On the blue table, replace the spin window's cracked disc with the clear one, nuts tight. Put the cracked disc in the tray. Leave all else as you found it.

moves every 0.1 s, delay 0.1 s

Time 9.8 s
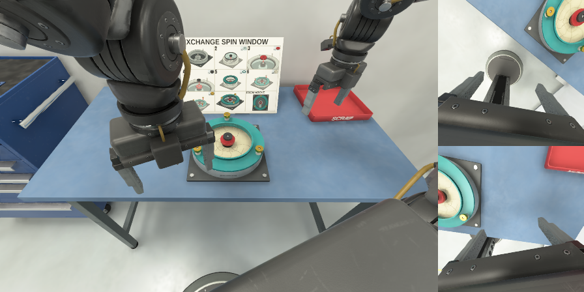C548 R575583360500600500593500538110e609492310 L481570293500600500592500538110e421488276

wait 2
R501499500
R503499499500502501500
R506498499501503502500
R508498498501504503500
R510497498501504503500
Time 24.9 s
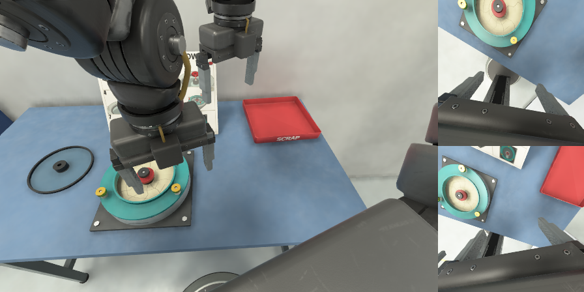C548 R505557340500600500579500561110e566479319 L481570293500600500592500538110e421488276

R496506497500498500460 L493504502500499500460
R491513493500496500460 L484510504500498500460
R483523487500493500460 L471518507500495500460
R477531482500490500460 L461524510500493500460
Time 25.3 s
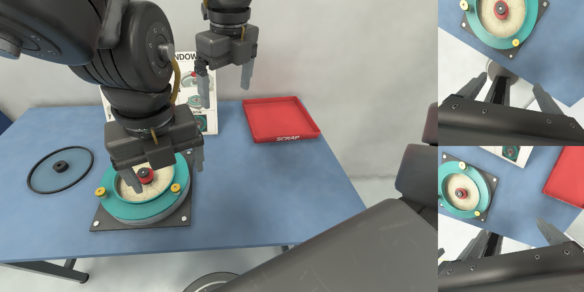C548 R502562338500600500576500565090e563481321 L475574295500600500591500541083e415491278

R473539478500488500460 L454528513500492500460
R471542477500487500460e468514514 L451530514500492500467
R470543476500487500500e463515513 L449531513500492500500
R470542476500487500500e460517512 L449531513500492500500
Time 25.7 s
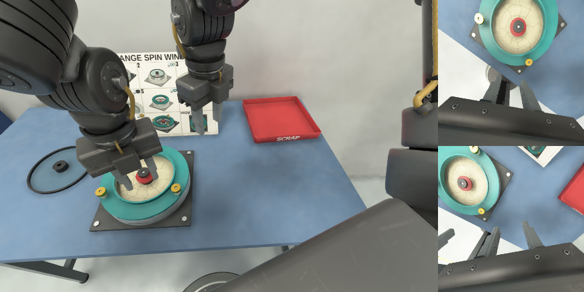C548 R491578328501600500563500577036e551487327 L456586300500600500586500551035e399500278

R470542475500487501500e458520511 L450531513500492500500
R470543475500487501500e456522509 L450531513500491500500e469515490
R472541477500487500500e457522506 L452529513501491501500e474511488
R475537479500487500500e460522503 L456526512501492501500e476514490
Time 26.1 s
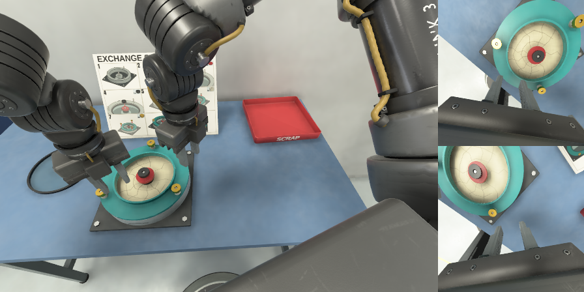C548 R479596319500600500548500588036e533496330 L436599306500600500579500561035e386507275

R480531483500488500500e467519501 L463523510500492500500e478518493
R483524486500488501500e474515500 L470518508500492500500
R488518490500491501500e481511499 L478513506501494501500
R492512493500494501500 L486508504501497501500
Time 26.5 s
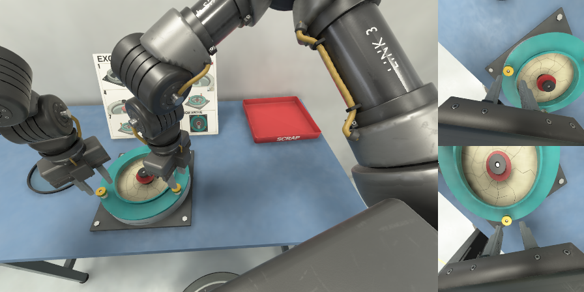C548 R472606313500600500533500594036e521502330 L423607309500600500572500569035e379514273

L493504502
R499501499500499500500 L498501500500499500500
hold
hold
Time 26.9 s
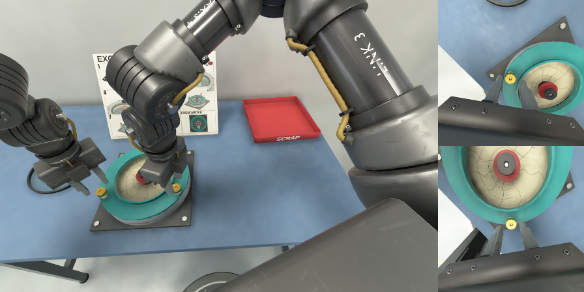C548 R470608312500600500531500595036e519503330 L420608310500600500571500570035e378515272

hold
R501506500 L501506499
R501512500 L502512499
R501515500 L501515499
R500513500 L500513500
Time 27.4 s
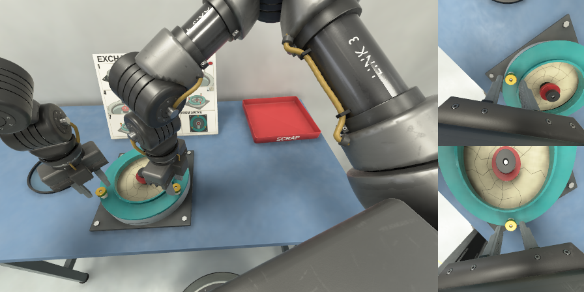C548 R471611312500600500531500595036e518506331 L421611309500600500571500570035e377517274

R500509500 L500510499
R500506499 L500506499
R500503499 L500503500
hold
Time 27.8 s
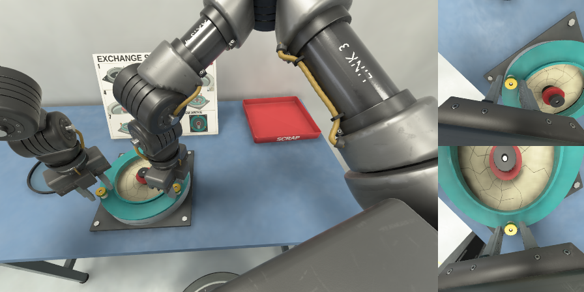C548 R471614312500600500531500595036e517508332 L421614309500600500571500570035e377519274

hold
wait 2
R501500500500500500464 L501500500500500500464
hold
hold
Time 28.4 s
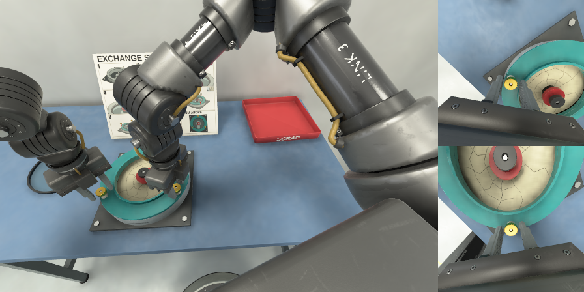C548 R471615312500600500531500595023e517508332 L421615309500600500571500570030e377519275

R500500500
L500500500
hold
R500500500500496500500 L500500500500496500500
R500500500500477500500 L500500500500477500500
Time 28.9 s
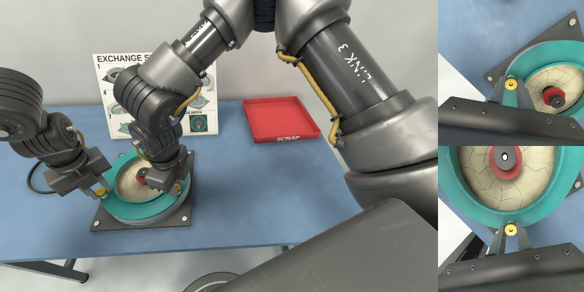C548 R471615312500600500530500595022e517508332 L421615309500600500570500571024e377519275

R500500500500455500500e498493495 L500500500500455500500
R500500500500443500500 L500500500500443500500
R500500500500440500500e497492493 L500500500500440500500
R500500500500441500500 L500500500500441500500
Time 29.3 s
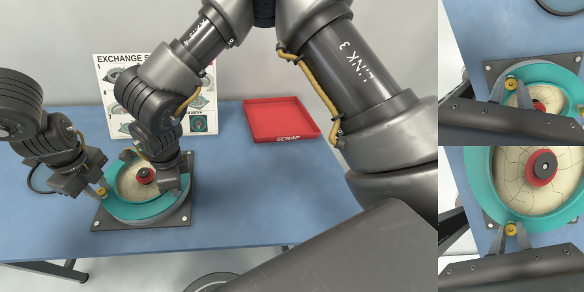C548 R471615312500600500460500592022e516506330 L421615309500600500507500600024e376522275

R500500500500441500500e497492493 L500500500500441500500e499503500
R500500500500440500500 L500500500500440500500
R500500500500440500500 L500500500500440500500e500501500
R500500500500440500500 L500500500500440500500e503495500
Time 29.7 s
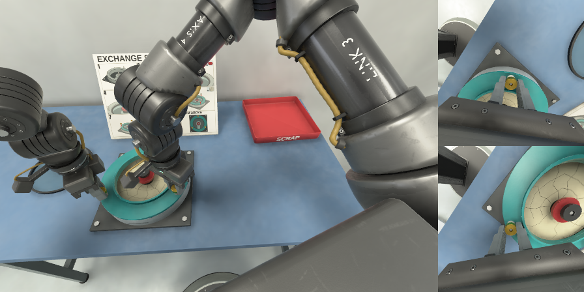C548 R471614312500600500405500532022e515503328 L421615309500600500430500572024e376523275

R500500500500441500500 L500500500500441500500
R500500500500440500500e496492492 L500500500500440500500e500500500
R500500500500440500500 L500500500500440500500
R501500500500440500500 L500500500500440500500
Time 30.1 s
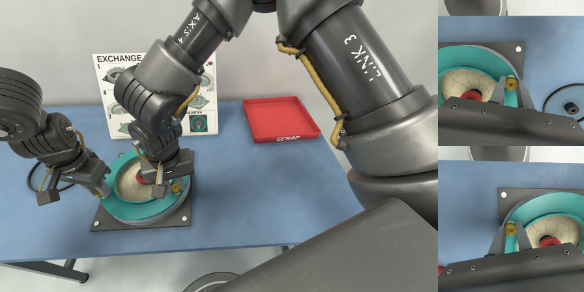C548 R471615312500600500413500451022e514500325 L421615309500600500400500496024e376523275

R501500500500441500500 L500500500500441500500e501498500
R501500500500441500500e500501501 L500500500500441500500e503492499
R501500500500441500500 L500500500500441500500
R501500500500440500500 L500500500500440500500
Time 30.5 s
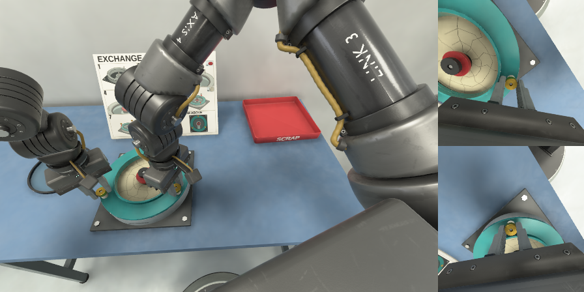C548 R470615312500600500478500402022e513500324 L421615309500600500435500424024e376522275

R501500500500440500500e501501501 L500500500500440500500e498504500
R501500500500440500500 L500500500500440500500
R501500500500440500500 L500500500500440500500e502494499
R501500500500441500500 L500500500500440500500e502493499
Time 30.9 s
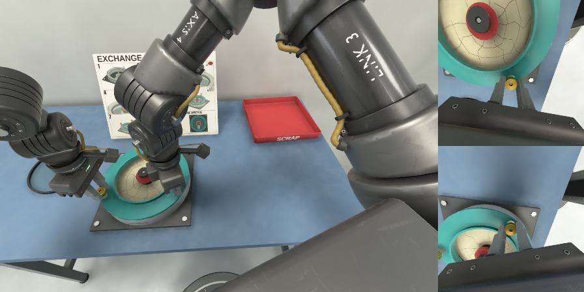C548 R471614312500600500557500418022e513499324 L421614309500600500513500401024e376523275

R501500500500440500500e502503503 L500500500500440500500
R501500500500439500500 L500500500500440500500
R501500500500440500500 L500500500500440500500e497505500
R500500500500440500500 L500500500500440500500
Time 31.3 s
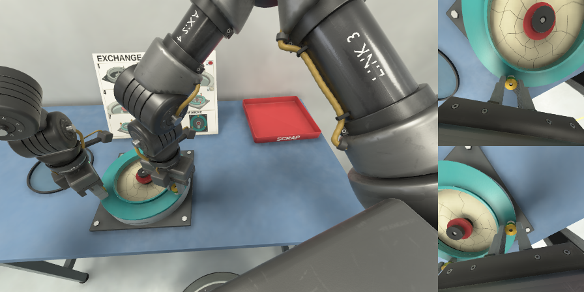C548 R471614312500600500599500488022e513499323 L421614309500600500582500443024e376523275

R500500500500444500510 L500500500500443500510
R500500500500463500509 L500500500500463500508
hold
L500500500500498500500
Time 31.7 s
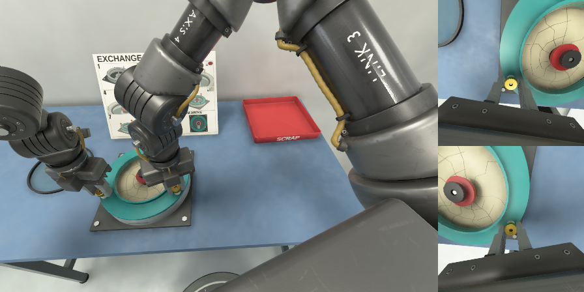C548 R471614312500600500591500541022e513498322 L421615309500600500600500494032e375525275

hold
hold
R500500500500504500500 L500500500500504500500e502496500
R500500500500523500500 L500500500500523500500e501495499
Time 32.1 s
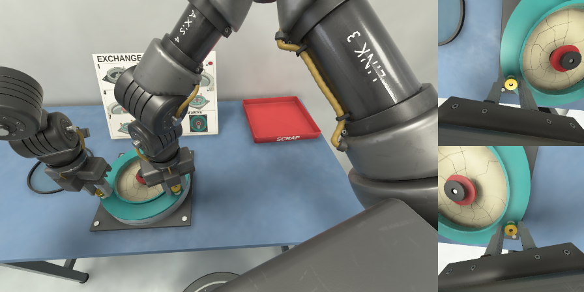C548 R471614312500600500592500539031e513498322 L421615309500600500600500492032e375524275

R500500500500544500500 L501500500500545500500
R501500501500557500500 L501500500500557500500
R500500500500560500500e504505507 L500500500500560500500e502493499
R500500500500559500500 L500500500500559500500
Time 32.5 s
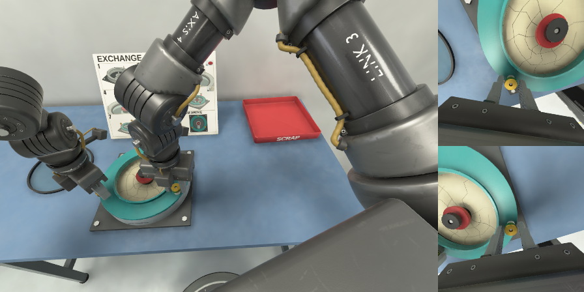C548 R471614312500600500595500470031e514500325 L421615309500600500571500429032e376523275

R500500499500559500500 L500499500500559500500
R500500500500560500500e503506506 L500499499500560500500e502494500
R501500501500560500500 L500500500500560500500
R500500500500560500500 L501500500500560500500
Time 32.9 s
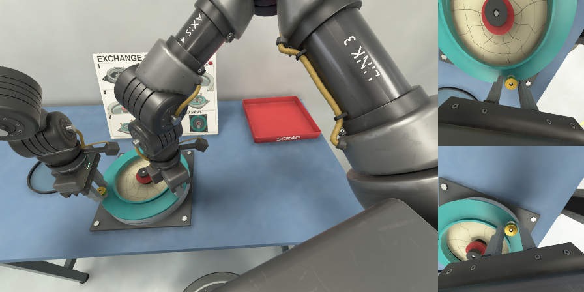C548 R471614312500600500541500409031e515503328 L421614309500600500494500400032e377520274

R500500499500559500500e502506505 L500500500500559500500e503493500
R500500500501559500500 L500500500500559500500
R501500500501560500500 L500500500500560500500
R500500500500560500500 L500499500501559500500
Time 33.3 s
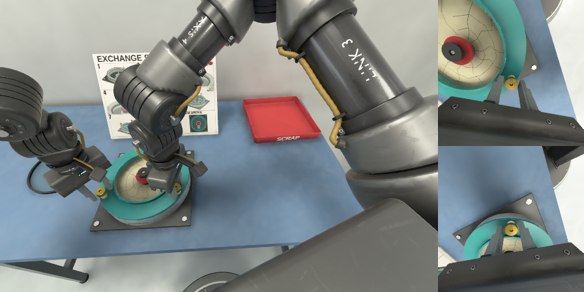C548 R471614312500600501460501408031e516506330 L421615309500600500422500437032e378518275

R500500500500560500500e502506505 L500499500501559500500e503493499
R500500500500560500500 L500500500500560500500
R500500499500560500500 L500500499500561500500
R500500500500559500500e502506505 L500500500500560500500e503494499
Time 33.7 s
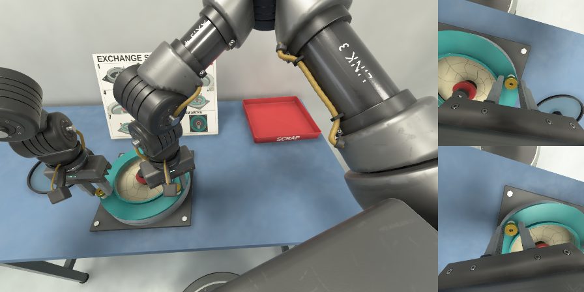C548 R471614312500600500405500469031e517509333 L421615309500600500401500516032e379516274

R500500500500559500500 L500500500500559500500
R500500500500560500500 L501500500500560500500
R501500500500560500500e502507505 L501500499500560500500e504493500
R500500500500560500500 L500500500500560500500
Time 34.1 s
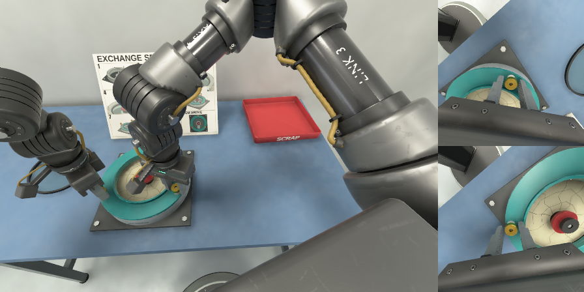C548 R471614312500600500413500549031e518512335 L421615309500600500446500584032e381513274

R500500499500560500500 L500499500500559500500
R500500499499560500500e502507504 L500499500500560500500e504493499
R500499500500555500500 L500500500500556500500
R500500500500537500500 L500500500500537500500
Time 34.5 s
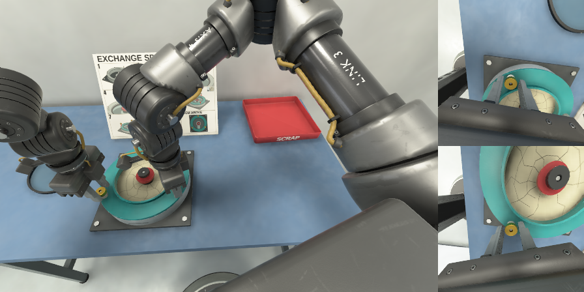C548 R471614312500600500476500597031e519514336 L421614309500600500524500597032e382511274

L500500500500515500500
R500500500
R500500500500500500469 L500500500500500500468
hold
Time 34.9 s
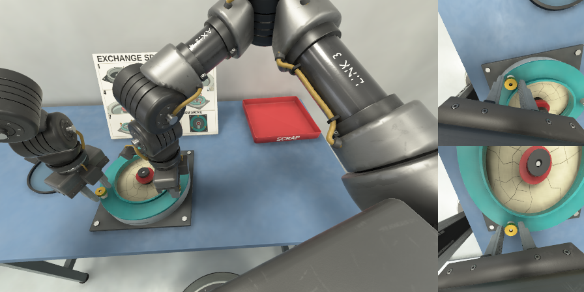C548 R471614312500600500490500599031e519515337 L421615309500600500537500593032e383511274

hold
hold
hold
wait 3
R500500500500476500500 L500500500500477500500
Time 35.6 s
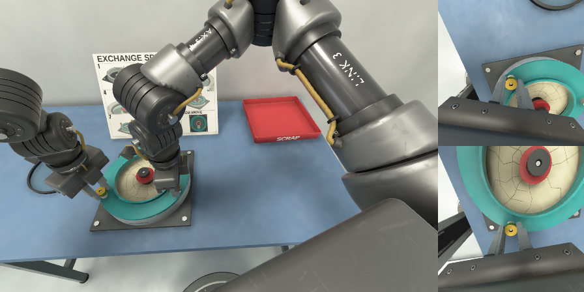C548 R471614312500600500490500600024e519515337 L421614309500600500537500593022e383511274

R500500500500453500500e499493496 L500500500500453500500e497503500
R500500500500441500500 L500500500500441500500
R500500500500441500500 L500500500500440500500
R500500500500441500500e498492495 L500500500500441500500
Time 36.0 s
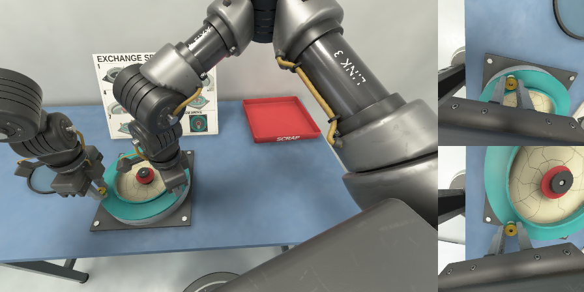C548 R471614312500600500434500575024e518513335 L421615309500600500476500597022e381513274

R500500500500440500500 L500500500500440500500
R500500500500440500500 L500500500500440500500e497504500
R500500500500440500500 L500500500500441500500
R500500500500440500500e498491494 L500500500500441500500
